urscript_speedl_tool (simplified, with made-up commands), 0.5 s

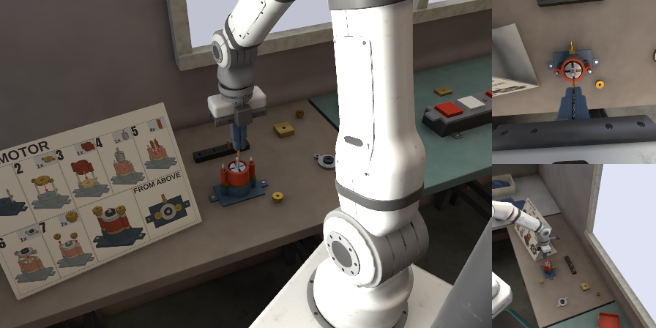R -29 534 696, 0 100 0, 93 0 37, 2. Camera 698, -2 65 76, 100 3 0

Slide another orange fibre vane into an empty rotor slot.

speedl(in_tool([-0.002, 0.001, 0.016, 0.00, 0.00, 0.00]), a=5)
rq_move(249)
